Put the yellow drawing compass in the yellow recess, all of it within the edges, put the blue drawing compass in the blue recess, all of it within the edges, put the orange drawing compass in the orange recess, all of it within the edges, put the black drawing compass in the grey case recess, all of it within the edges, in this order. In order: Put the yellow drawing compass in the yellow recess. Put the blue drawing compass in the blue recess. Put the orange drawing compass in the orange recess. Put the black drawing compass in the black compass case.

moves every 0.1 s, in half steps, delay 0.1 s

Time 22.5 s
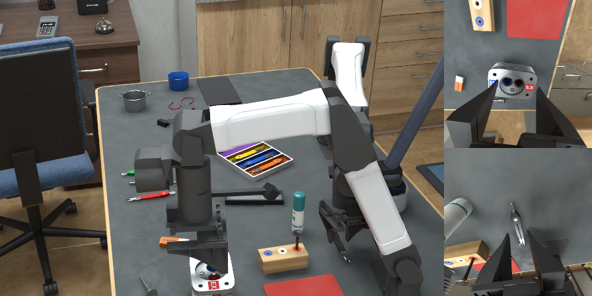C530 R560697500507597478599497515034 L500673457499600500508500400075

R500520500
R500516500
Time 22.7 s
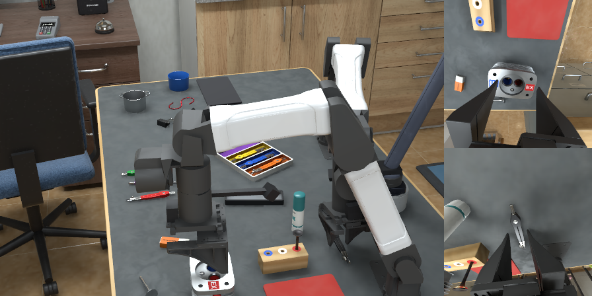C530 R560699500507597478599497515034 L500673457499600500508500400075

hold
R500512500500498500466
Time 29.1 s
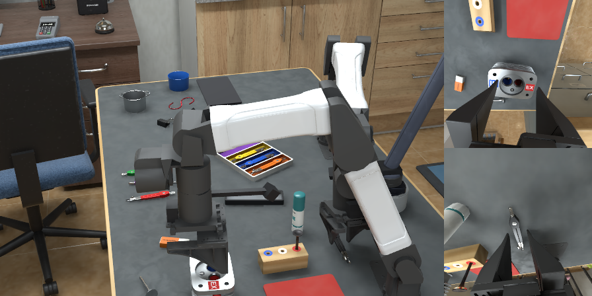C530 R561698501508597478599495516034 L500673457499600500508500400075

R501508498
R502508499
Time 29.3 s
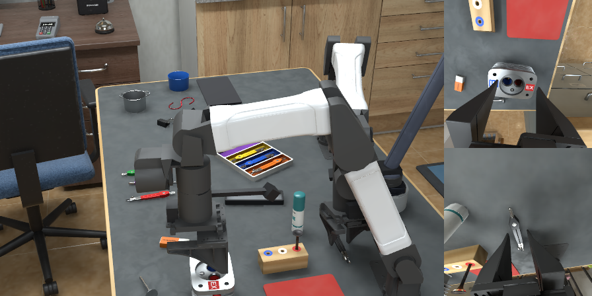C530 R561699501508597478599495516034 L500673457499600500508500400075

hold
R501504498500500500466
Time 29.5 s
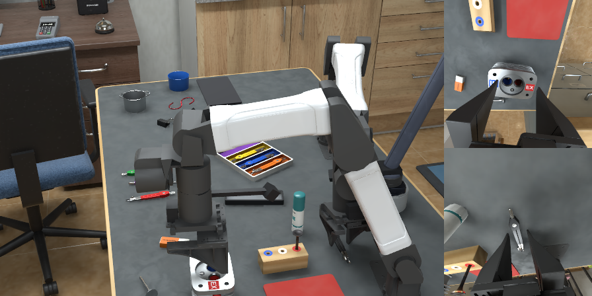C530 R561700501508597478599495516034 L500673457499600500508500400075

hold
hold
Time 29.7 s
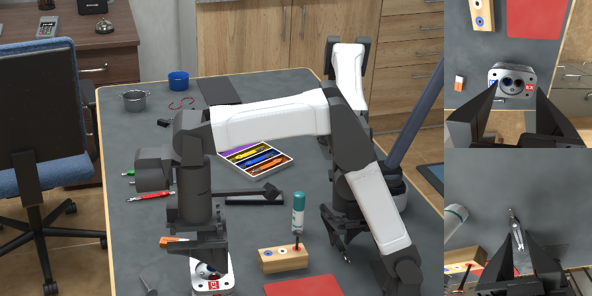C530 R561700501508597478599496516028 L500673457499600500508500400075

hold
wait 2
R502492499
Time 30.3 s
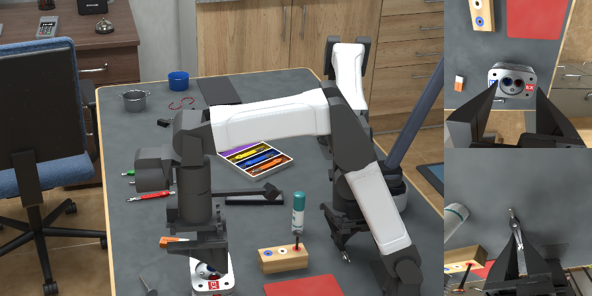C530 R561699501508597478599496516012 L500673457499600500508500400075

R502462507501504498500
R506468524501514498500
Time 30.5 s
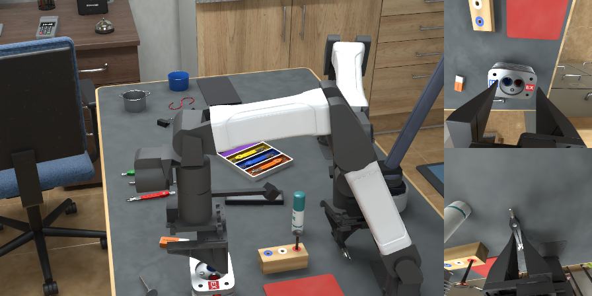C530 R561696501508597478599495515012 L500673457499600500508500400075

R510480546500524500500
R511490563500534500500
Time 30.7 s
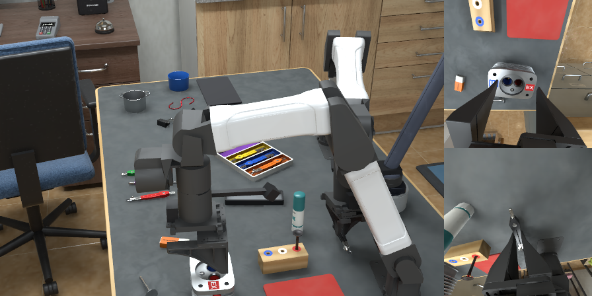C530 R562693504507597478599495511012 L500673457499600500508500400075

R508494569500538500500
R503496569502542501500
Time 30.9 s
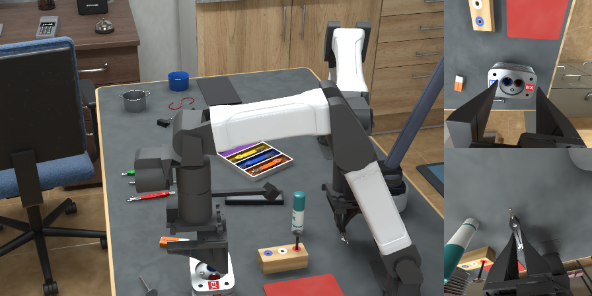C530 R562693508506597478600495503012 L500673457499600500508500400075

R501498569501542502500
R497498563501542502500
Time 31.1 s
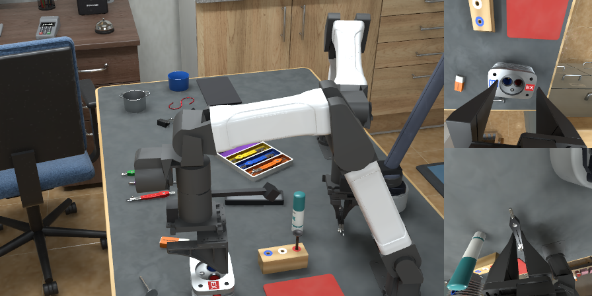C530 R563693517502598478599495486012 L500673457499600500508500400075

R492498560499542502500
R488500557499544502500
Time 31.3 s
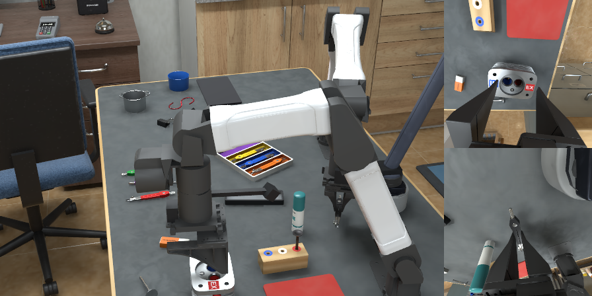C530 R563693522498598479596496473012 L500673457499600500508500400075

R485500554499544502500
R480500550502544501500
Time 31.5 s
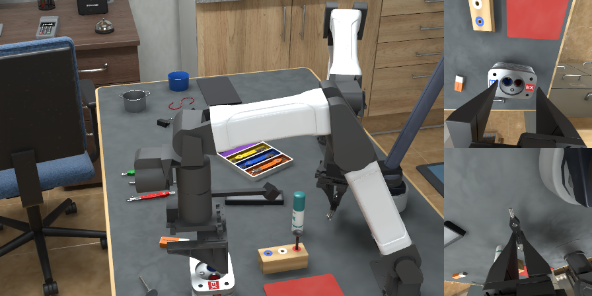C530 R562693528495598479592496460012 L500673457499600500508500400075

R477500545502542501500
R472500542501542502500
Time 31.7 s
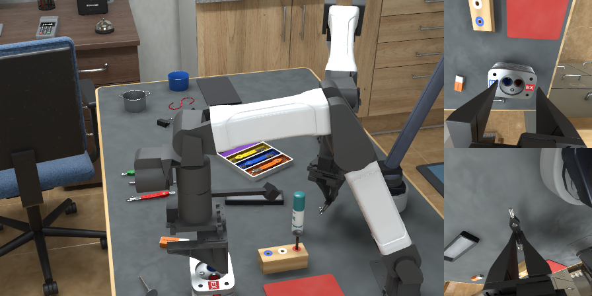C530 R560693533492598481585496448012 L500673457499600500508500400075

R466500538501542502500
R463500535502544501500
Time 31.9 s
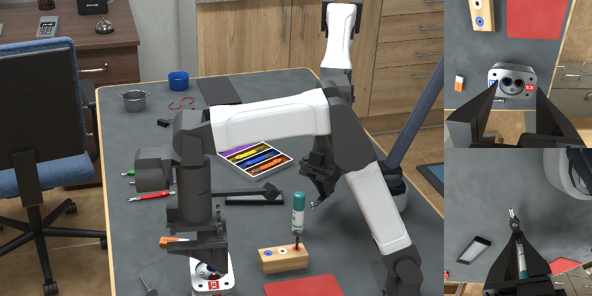C530 R557693536489598482578497437012 L500673457499600500508500400075

R460500532502544501500
R455498529502544501500
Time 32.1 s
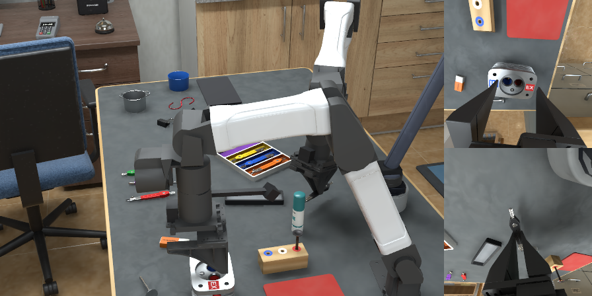C530 R553693539487598485568497427012 L500673457499600500508500400075

R450498523501542502500
R445498520502542501500
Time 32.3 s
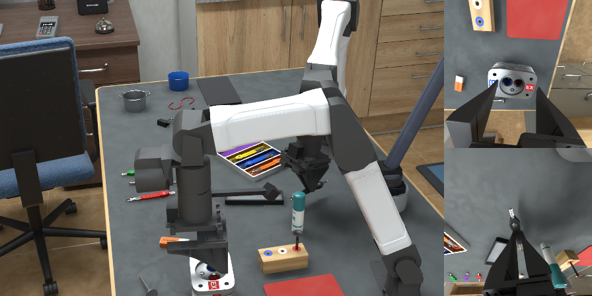C530 R549693542485598487557498418012 L500673457499600500508500400075

R441500517502542501500
R439500512502544501500
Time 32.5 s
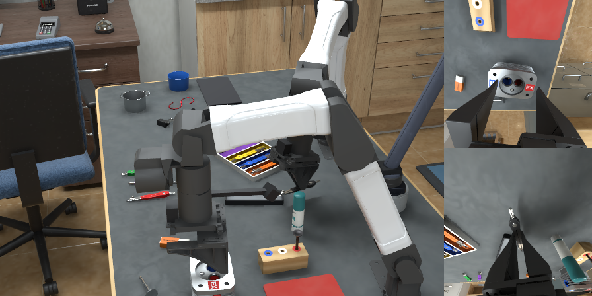C530 R544693543483598489546498411012 L500673457499600500508500400075

R437502509504544501500
R432502504504542501500
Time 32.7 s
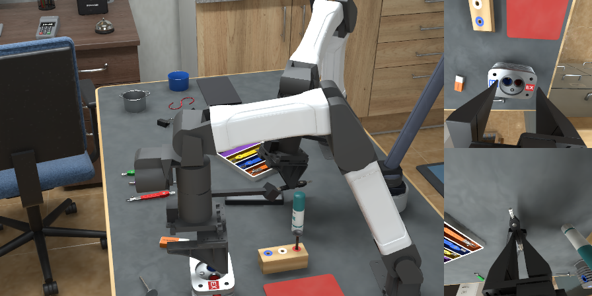C530 R540693544482598491536498407012 L500673457499600500508500400075

R428504498504542501500
R429506495502540501500
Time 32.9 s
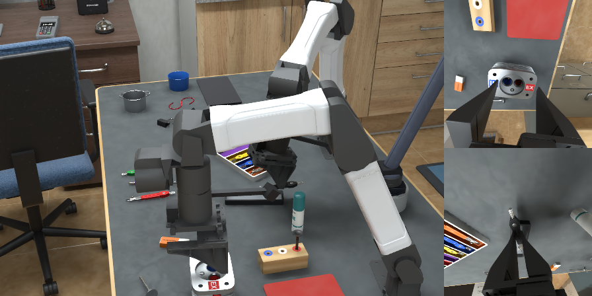C530 R532693544481598496520500402012 L500673457499600500508500400075

R435508494502536501500
R451506497502526501500
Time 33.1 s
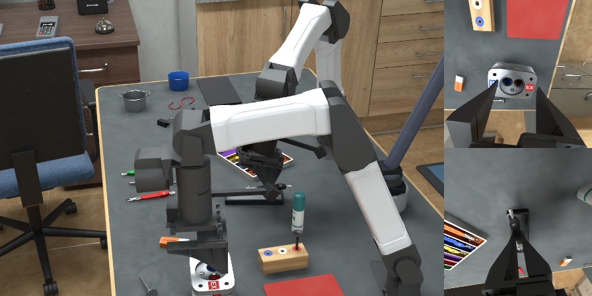C530 R527693544480598498510500401012 L500673457499600500508500400075

R468506497502516501500
hold
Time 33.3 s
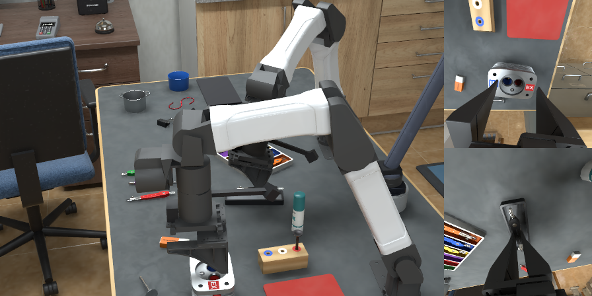C530 R522694543480598500501500400012 L500673457499600500508500400075

R494502500
hold
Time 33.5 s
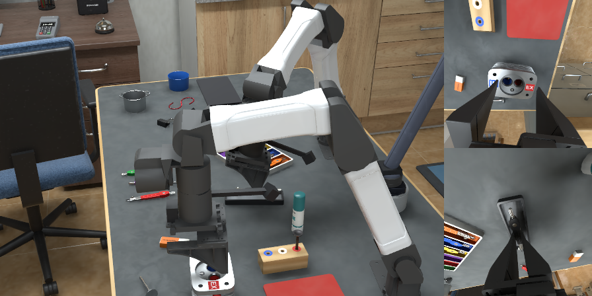C530 R520694543480598501498501400012 L500673457499600500508500400075

hold
R497504503502502501500
R495508505502502499500
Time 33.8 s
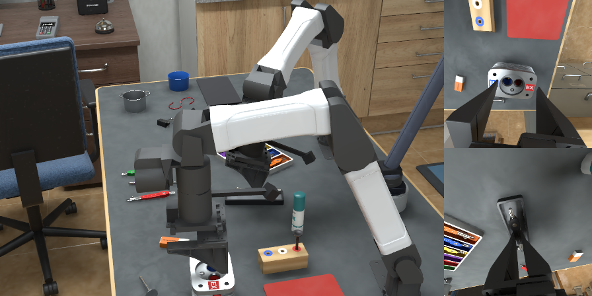C530 R520694543480598501498501400012 L500673457499600500508500400075

R495512503
R495518503
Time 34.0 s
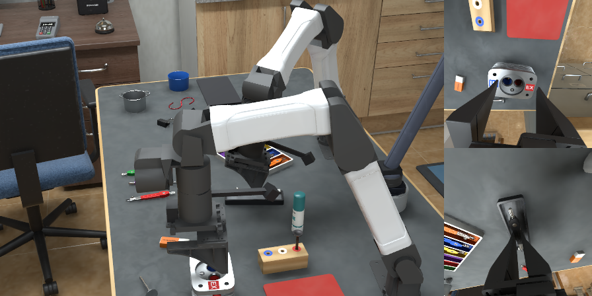C530 R520695543480598502498501400012 L500673457499600500508500400075

R498522501
R500522500
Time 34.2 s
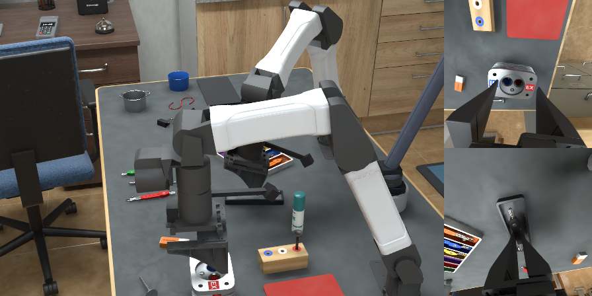C530 R519697543481598502497502400012 L500673457499600500508500400075

R501518498
R500514500
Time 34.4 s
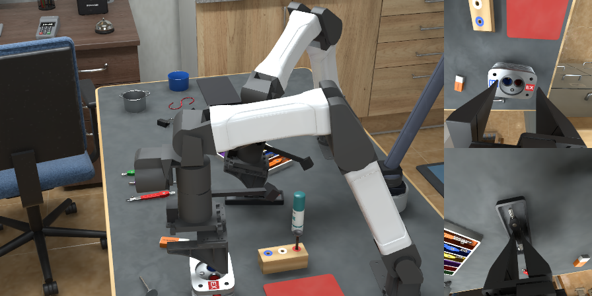C530 R519699543481598502497502400012 L500673457499600500508500400075

hold
hold
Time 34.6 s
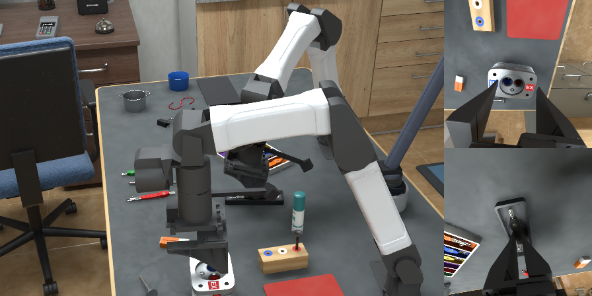C530 R519699543481598502497502400012 L500673457499600500508500400075

R500504500500500500510
R500504500500500500508
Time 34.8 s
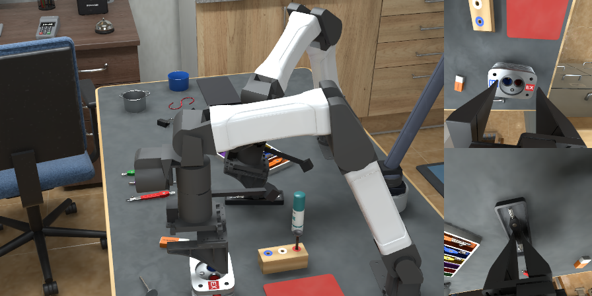C530 R519699543481598502497502400012 L500673457499600500508500400075

hold
hold
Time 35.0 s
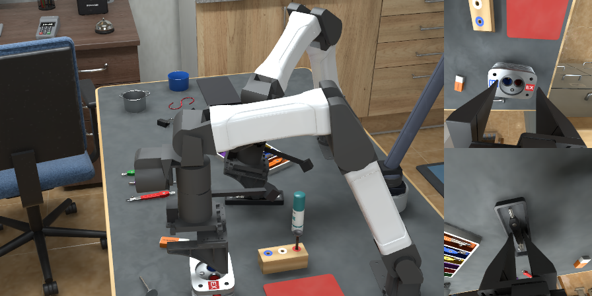C530 R519699543480598502497501400020 L500673457499600500508500400075

R500502500
R500490500
R499472502
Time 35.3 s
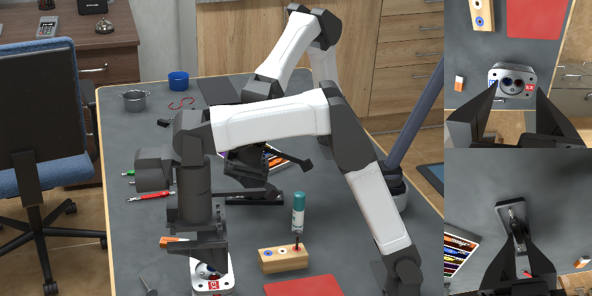C530 R519699543480598502497501400020 L500673457499600500508500400075

R502440501
R503414503500500500520
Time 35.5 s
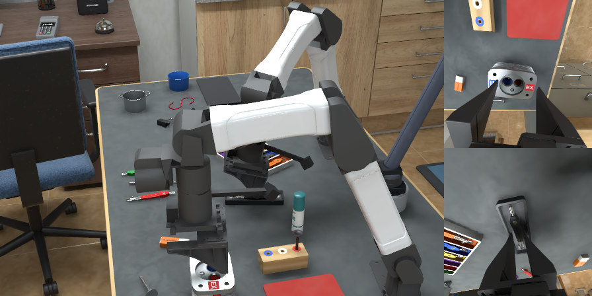C530 R519696543481598502497502400020 L500673457499600500508500400075

R510410515
R523426529
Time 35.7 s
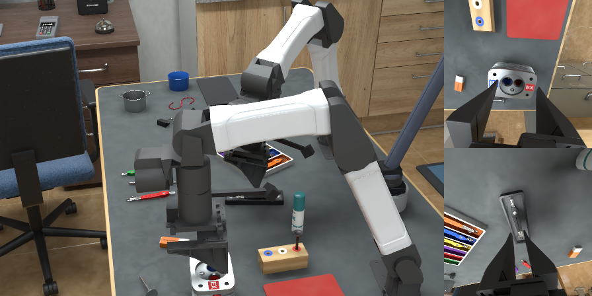C530 R519688543481598502497501400033 L500673457499600500508500400075

R530454540
R530478540
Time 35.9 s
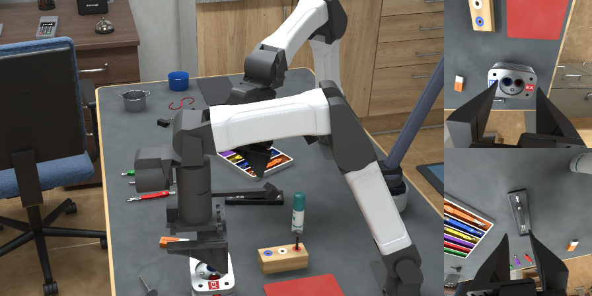C530 R522682547481598502497501400040 L500673457499600500508500400075

R524492532
R517498521500500500500
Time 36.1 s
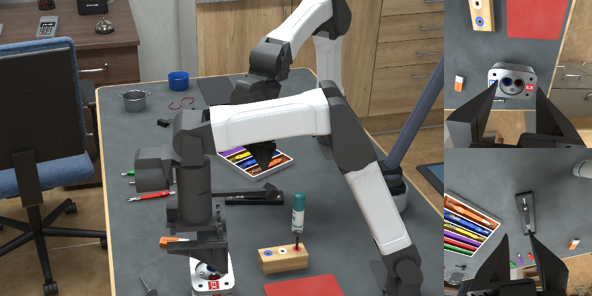C530 R524680550481598502497501400040 L500673457499600500508500400075

R509500511
hold
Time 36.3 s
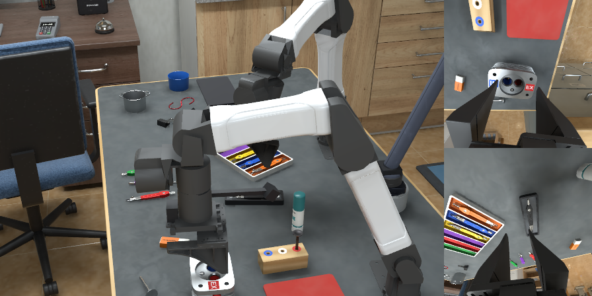C530 R526680552481598502497501400040 L500673457499600500508500400075

hold
R500498500
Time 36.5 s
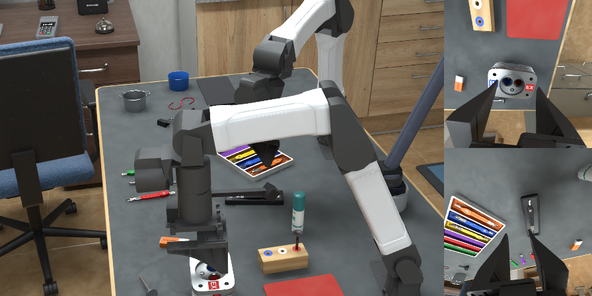C530 R526680552481598502497502400040 L500673457499600500508500400075

hold
hold
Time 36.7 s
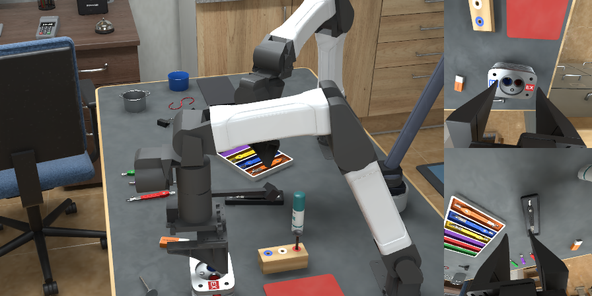C530 R526680552481598502497502400040 L500673457499600500508500400075

hold
hold
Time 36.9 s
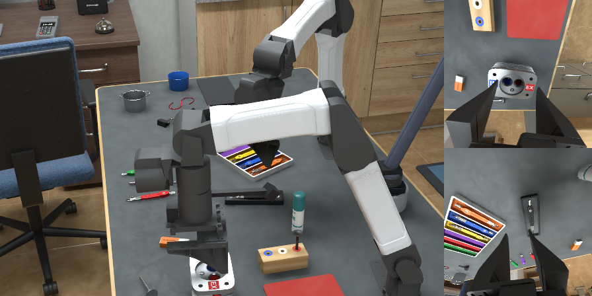C530 R526680552481598502497502400040 L500673457499600500508500400075

hold
hold
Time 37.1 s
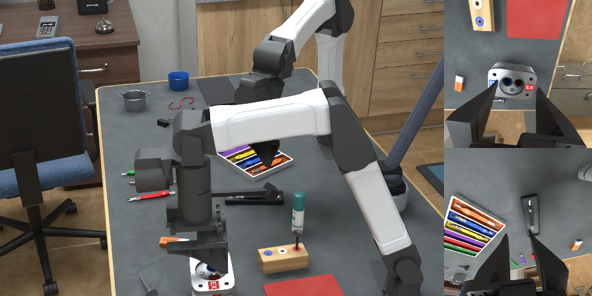C530 R526680552481598502497502400040 L500673457499600500508500400075

done
